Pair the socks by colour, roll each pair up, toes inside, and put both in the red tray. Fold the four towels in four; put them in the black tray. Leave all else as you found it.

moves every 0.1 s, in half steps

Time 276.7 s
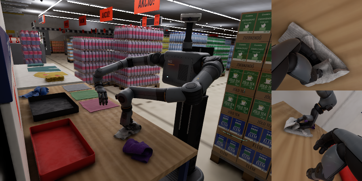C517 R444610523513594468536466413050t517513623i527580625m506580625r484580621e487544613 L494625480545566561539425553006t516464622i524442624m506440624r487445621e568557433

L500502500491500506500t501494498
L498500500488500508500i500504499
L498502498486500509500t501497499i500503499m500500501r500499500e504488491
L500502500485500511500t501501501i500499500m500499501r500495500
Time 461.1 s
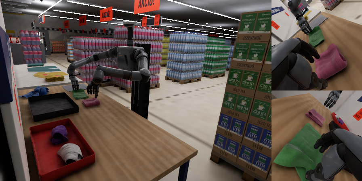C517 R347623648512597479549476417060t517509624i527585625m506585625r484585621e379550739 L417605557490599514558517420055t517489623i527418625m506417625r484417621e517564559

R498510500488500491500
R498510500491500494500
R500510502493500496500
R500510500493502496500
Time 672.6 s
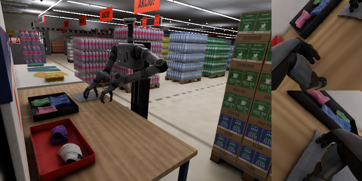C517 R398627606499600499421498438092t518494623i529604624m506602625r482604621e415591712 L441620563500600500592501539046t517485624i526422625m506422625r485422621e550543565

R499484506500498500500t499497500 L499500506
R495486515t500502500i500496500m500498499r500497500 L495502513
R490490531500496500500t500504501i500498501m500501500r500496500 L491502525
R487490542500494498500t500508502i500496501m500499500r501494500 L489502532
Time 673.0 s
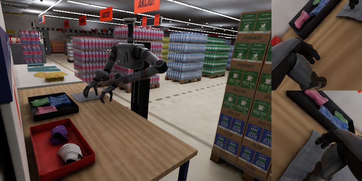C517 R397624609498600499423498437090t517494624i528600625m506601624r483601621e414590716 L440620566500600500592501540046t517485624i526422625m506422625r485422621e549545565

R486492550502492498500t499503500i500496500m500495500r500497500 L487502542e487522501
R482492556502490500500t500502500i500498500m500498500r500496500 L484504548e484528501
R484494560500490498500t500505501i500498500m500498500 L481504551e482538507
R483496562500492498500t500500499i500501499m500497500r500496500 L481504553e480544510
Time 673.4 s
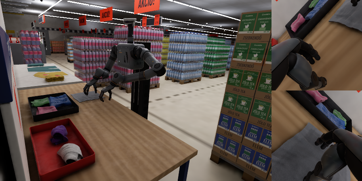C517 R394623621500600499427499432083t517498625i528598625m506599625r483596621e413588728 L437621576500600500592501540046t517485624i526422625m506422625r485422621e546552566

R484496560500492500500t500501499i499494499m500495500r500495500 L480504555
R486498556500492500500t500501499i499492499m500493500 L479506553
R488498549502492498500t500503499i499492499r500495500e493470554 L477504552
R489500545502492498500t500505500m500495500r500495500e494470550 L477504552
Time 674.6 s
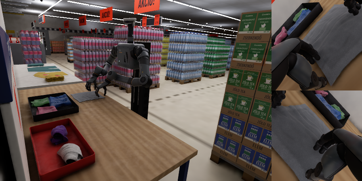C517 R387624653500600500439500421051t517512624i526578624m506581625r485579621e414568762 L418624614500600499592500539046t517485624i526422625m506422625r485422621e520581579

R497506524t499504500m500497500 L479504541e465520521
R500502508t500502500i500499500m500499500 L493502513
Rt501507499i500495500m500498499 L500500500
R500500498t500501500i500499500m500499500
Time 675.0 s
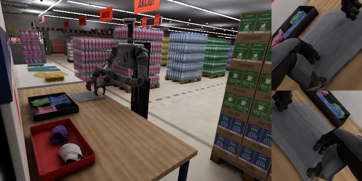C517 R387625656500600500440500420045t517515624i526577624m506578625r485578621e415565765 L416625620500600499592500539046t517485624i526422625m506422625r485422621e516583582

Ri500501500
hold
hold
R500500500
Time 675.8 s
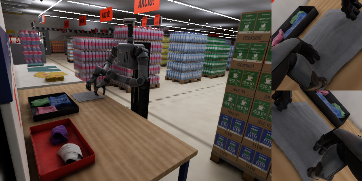C517 R387625656500600500440500420045t517516624i526578624m506577625r485578621e415565765 L416625620500600500592500539046t517485624i526422625m506422625r485422621e516583582

R513508505500506500500 L501508496500504500500
R516508503 L501510496500504500500
R512510502500504500500 L500510498500504500500
R506512501 L500510498
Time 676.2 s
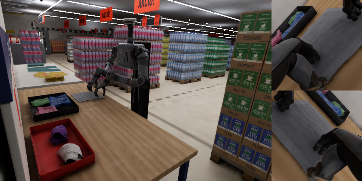C517 R390627657500600500437500422045t517516624i526578624m506577625r485578621e418567765 L416627619500600500593500536046t517485624i526422625m506422625r485422621e517583581

R502512500 L500510498
R500510500 L500510500
R500512500 L500512500
R500512500 L500512500
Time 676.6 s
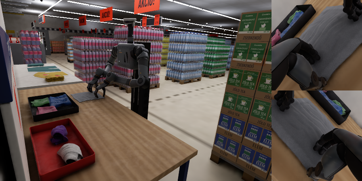C517 R390630657500600500437500422045t517516624i526578624m506577625r485578621e419568765 L416629619500600500593500536046t517485624i526422625m506422625r485422621e517583581

R500512500 L500512500
L500508500
Rm500501500 Lt500499500
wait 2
Rt500503499i500499500m500499500r500495500 Lt500497500i500501500m500501500r500505500
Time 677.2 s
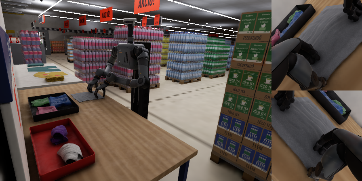C517 R390631657500600500437499422045t517516624i526577624m506577624r485578621e419569765 L416630619499600499593501536046t517485624i526423625m506422624r485422621e517583582

Rt501509499i500496500m500498500r501494500 Lt501491499i500504500m500502500r501506500
Rt501515497i499493499m500496499 Lt501485498i499508499m500504499
Rt501515497i499491499m500495499r500497500 Lt501484497i499509499m500505499r500504500
Rt501512498i499492499m500495499r500497500 Lt501487497i499509498m500506499r500504500
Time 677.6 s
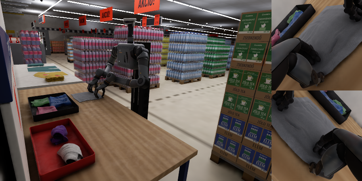C517 R390631657500600499437500422025t518530621i526571624m506573623r485572621e419569765 L415630619499600500593501536026t518470622i526430624m506426624r485429621e517583582

Ri500494499m500495500r500496500 Li499507499m500506500r500505500
Rt500505499i500495499m500495500r500495500 Lt500495499i500506499m500506500
Rt500503500i500495500m500495500r500495500 L502502500r500504500
Rt500504500i500495500m500496500 Lt500496500i500504500m500504500r500503500
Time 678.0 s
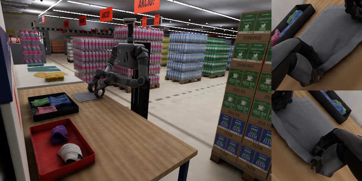C517 R390631657500600500437500422014t518536621i525565623m506568623r486566621e419569765 L416630619499600500593501536014t518464620i525436623m506432624r486434621e517583582

Rt500504500m500496500r500497500 Li500504500m500503500r500503500
Rt500505499i500495499m500496500r500496500 Lt500496500i500504500m500504500r500503500
Rm500496500r500496500 Lt500496499i500505499m500504499r500504500
Rt500504499i500495499m500496500r500496500 Lt500496499m500505499r500504500
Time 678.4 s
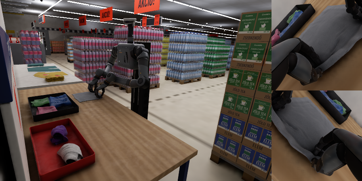C517 R390631657500600500437500422006t518540620i525561623m506564624r486562621e419569765 L416630619500600500593501536007t518461620i525439623m506435623r486438621e517583582

Rt500504499 Lt500496499i500504499
Rt500504499i500496499m500497499r500498500 Lt500496499i500504499r500502500
Rt500505499i500496499m500497499r500498500 Lt500496499m500502500
Ri500495499m500497499r500498500 Lt500495499i500505499m500502500r500502500
R500500500 Lm500503500
Rt500505498m500497499r500498500
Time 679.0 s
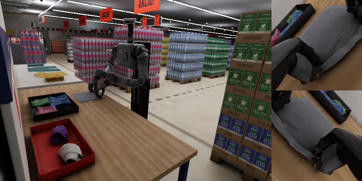C517 R390631657500600500437500422003t518541621i525559623m506561623r486558621e419569765 L416630619500600500593500536004t518460621i525441623m506439623r486441621e517583582

Rt500506498i500495499 Lt500494498i500505499m500503500r500502500
Rm500497500 Li500506499
hold
Ri500495498m500496499r500499500 Lt500493498m500503499r500501500
Rt501507498i500494498 Li500506498r500501500
Rr500499500 Lt500492498m500503499
Li499507498r500501500
Rr500499500 Lr500501500
Rm500496499 Lm500503499
L500502498t500492497m500504499r500501500
Lr500501500
Rt500508497
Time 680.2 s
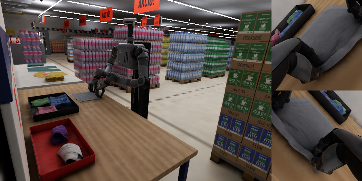C517 R390630657500600500437500422002t518541621i525559623m506560624r487556621e419569765 L416630619500600500593500536002t518460622i525441624m506441624r487445621e517583582

R498496500502500498500 L498498498500500498500t500491497i499508497r500501500
R495488497503500496500 L495490495503500496500
R493484494503500495500 L493484494503500495500
R491482494505500495500 L493482494505500495500
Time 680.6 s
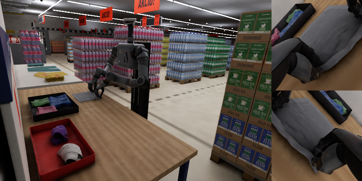C517 R389628657502600501437503422002t518541621i525559623m506559624r487556621e417568764 L415628618502600501593497536001t518459622i525442624m506442624r487446621e516583581

R493480496505500495500i499494498 L493480496505500495500
R495478497503500495500 L493480494503500495500
R495480497503500495500 L493480494503500495500
R493482494503500495500r500499500 L495480495503500495500
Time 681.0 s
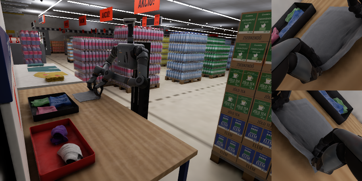C517 R388624656506600504437507422002t518541621i525559623m506559624r487556621e413567763 L414624617506600504593492536001t518460622i525442624m506442624r487446621e513582580

R495486495503500495500 L495484497503500495500
hold
R500498500
hold
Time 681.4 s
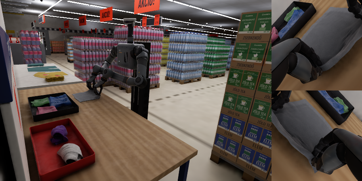C517 R387622655509599506438510422002t518541621i525558623m506559624r487555621e411566762 L413622617509599506593489536001t518460622i525442624m506442624r487446621e512582580

Rt501508497
hold
R498498500502500500500 L498498498
R491486496505500495500e476490489 L491486492505500495500e486490489
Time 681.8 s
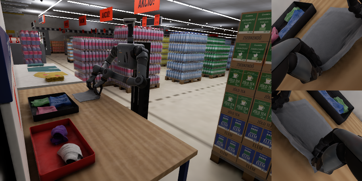C517 R387622655509599507438511423002t518541621i525558623m506559624r487555621e410566761 L413622617509599506593489536001t518460622i525442624m506442624r487446621e512582579

R484474489509500488500 L484472487509500488500
R477470485511500486500 L481470484511500486500
R477472485511500484500 L479474483511500486500
R477476485511500484500 L479476483511500484500
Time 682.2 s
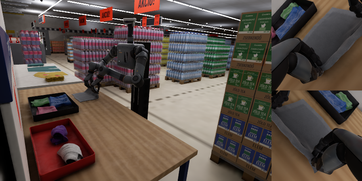C517 R383616653520597515440524424002t518540621i525558623m506559624r487555621e402564756 L409616613520597514591476534001t518460622i525442624m506442624r487446621e505579577

R479480485511500486500 L477480483511500484500
R475486485511500486500 L477486481511500486500
R473492482509500486500 L475492481511500486500
R473496480509500486500 L475498481509500486500m500503499
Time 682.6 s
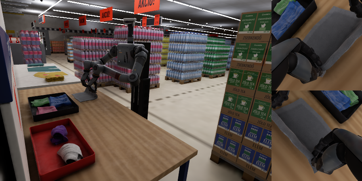C517 R378613649531593522443537426002t518540621i525558623m506559624r487555621e395564747 L404613610531592523587463532001t518460622i524442624m506442624r487446621e497577576

R473500482511500486500 L476500479509500486500
R473502482511500486500 L474502478511500486500
R471504480511500486500 L472504478511500486500m500503499
R470506479511500486500 L470506477511500486500
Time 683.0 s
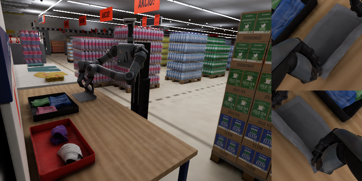C517 R372613645541586530448549430001t518540621i525558623m506559624r487555621e389564737 L399613605541586530583451528001t518460622i524442624m506442624r487446621e489574577

R470510477509500486500m500497499 L470510477509500486500
R468514477509500486500 L468512477509500486500t501490496r500501500
R470514479511500486500 L472514478509500488500
R482508488m500497499 L482510486506500493500
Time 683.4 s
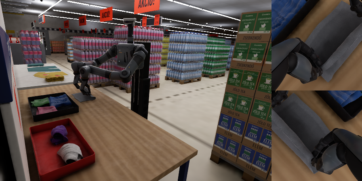C517 R366616641550579537454560434001t518540621i525558623m506559624r487555621e385565726 L393616601550579536577441524001t518460622i524443624m506442624r487447621e479570578

hold
R502498500i500494499 L502498500
hold
R500500500t501509497
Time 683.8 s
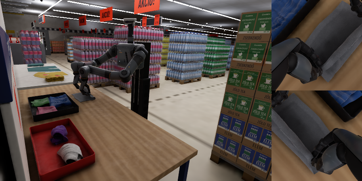C517 R366616641549579536454559434001t518540622i524557624m506558624r487555621e385565724 L393616601550579536577441524001t518460622i524443624m506442624r487447621e478570579

Rm500496499r500499500
Rt501510497i500494498
L500500498
Ri499493498
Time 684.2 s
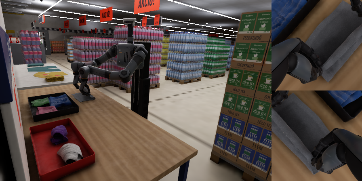C517 R366616641549579536454559434001t518540622i524558624m506558624r487554621e385565724 L393616600550579536577441524001t518460622i524442624m506442624r487447621e478570579

Rt501510496m500496498r500499500 L500500500
Rm500495498
Rt501511496
hold
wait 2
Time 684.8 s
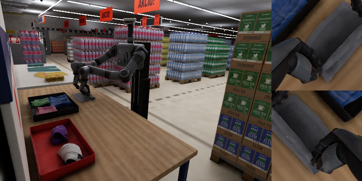C517 R366616641549579536454559434001t518540622i524557624m506558624r487553621e385565725 L392616601550579536577441524001t518460622i524442624m506442624r487447621e478570579

R488506491503500495500 L489506492503500495500
R475514481506500491500 L479514483506500491500
R470518475506500489500 L473518480508500489500
R473518480506500491500 L475518483508500491500
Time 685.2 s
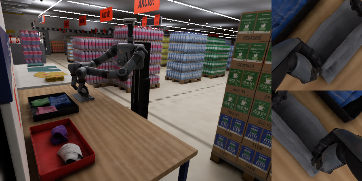C517 R362618637554575539457564436001t518540622i524557624m506558624r487553621e383564717 L389619598554574539573435521001t518460622i524443624m506442624r487447621e472567581

R479516483506500493500i499493497 L479516485506500493500
R482516486505500495500 L482516488503500495500
R482518488505500495500 L484518489503500495500
R484520489503500495500 L484520487503500495500
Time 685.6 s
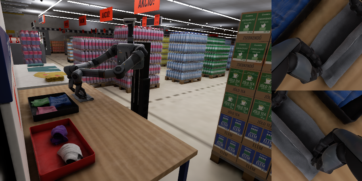C517 R357622634558570542461569439001t518540622i524557624m506558624r487553621e383563708 L385622595558570542570431518001t518460622i524443624m506442624r487447621e464563585

R484520489503500496500 L484520489503500496500
R488520491503500496500 L488520491502500498500
R491514494 L493514493500500498500
R495510495 L495510495
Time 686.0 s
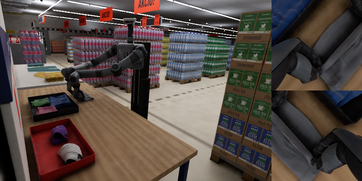C517 R354626632560567543463572441001t518540622i524557624m506558624r487553621e383563701 L382626593560567543568429517001t517460622i524443624m506442624r487447621e458560589

Rt501510497m500496499 L496504499500500500500
Rt501509497i499494498
R502498502t500506498i500496499m500497499r500501500 L502498500t500494498i500505499m500502500r500498500
Rt499498500i500501500m500501500r500505500 Lt500502500i500500501m500498500r499494500
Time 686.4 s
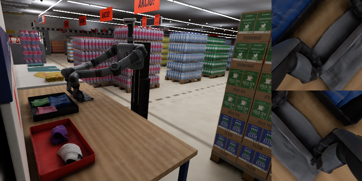C517 R354627632560567543463571441001t518540622i524557624m506558625r487553621e383563700 L382627593560567543568428517001t517460622i524443624m506442624r487447621e457559590

R502496502t499493501i500503500m500503500r499508500 L502498500t499507502i500497501m500497501r499492500
Rt499493501 L502496500t499508502i500496501m500496501
R502496500t499491501i500505500m500505500r499506500 L502496500t499509502i501494500m500495501r500495500
R502496500t500496501i500503501m500503500 L502496502t500504500i500497500m500497500r500498500
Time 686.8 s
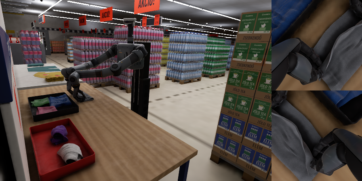C517 R354626632560567543463571441011t517533623i525561624m506561625r486561621e383563701 L382626593560567543568428517012t516467624i525439625m506439625r486439621e458559589

R502496500t500495500i500505500m500504500r500504500 L502496502t500504500i500496500m500496500r500496500
R502496500t500498500i500502500 L502496500t500501500i500499500m500498500r500498500
R500494500t500495500i500505500m500505500r500505500 L500496500t500505500i500495500m500495500r500495500
Rt500498500i500502500m500502500r500502500 L500494500t500502500i500498500m500498500r500498500
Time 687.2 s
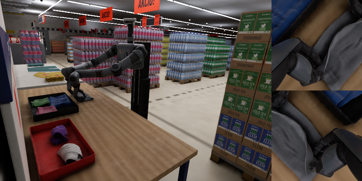C517 R355625632560567543463571441020t516529624i525565624m506565625r486565621e383563702 L382625593560567543568429517019t516471624i525435625m506435625r486435621e458560589

R500496500t500494500i501506500m500505500r499506500 L500494500t500506500i501494500m500494500r499494500
R500494500t500498500i500502500m500502500r500502500 L500496500500500502500t500502500i500499500m500498500r500498500
R500494500500500502500t500494500i501506500m500506500r499506500 L500494500t500507500i501494500m500494500r499493500
R500494498497500504500t500498500i500501500m500502500r500502500 L500494500498500502500t500502500i500499500m500499500r500499500
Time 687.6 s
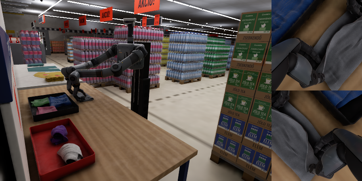C517 R355624632559568543462571441029t516524624i526570625m506569625r485570621e383562702 L382624593559568543568429517028t516475624i526431625m506431625r485430621e459560588

R498494500t500493500i501506500m500507500r499506500 L498494500497500504500t501507500i501493500m500494500r499494500
R498494500500500502500m500505500 L498496498m500495500r500495500
R500496500500500502500
Rr500502500 L500498500t500502500r500498500
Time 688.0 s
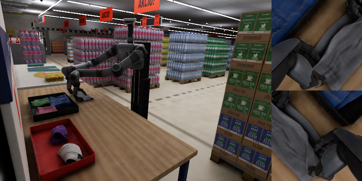C517 R354623632558569543461570440041t516518624i526575625m506576625r485575621e382562703 L382623593558569542570430518040t517481624i526425625m506425625r485424621e460560587

R500500500
hold
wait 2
L502500500
R502498498
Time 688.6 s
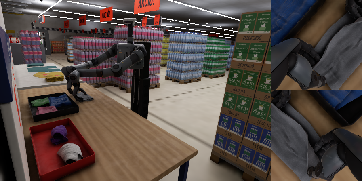C517 R354623632558569542461570440042t516517624i526576625m506576625r485576621e382562703 L382623593558569542570430518042t517482624i526424625m506424625r485424621e460561587

hold
hold
hold
hold
R495500497497500505500t501499500i500501500m500501500r500501500 L495498497495500505500t500501500i500499500m500499500r500499500
